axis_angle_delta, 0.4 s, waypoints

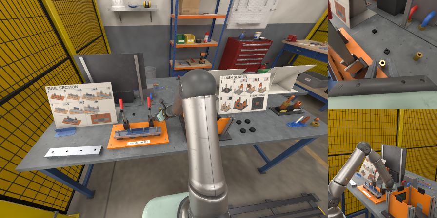R 609 122 60, 49 58 -65, 76 -65 0, 26. Base. Camera 15 138 659, 74 -10 -67, -14 -99 0

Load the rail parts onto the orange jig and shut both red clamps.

position: 0.7 0.9 -2.7
base: 0.0 0.0 0.0
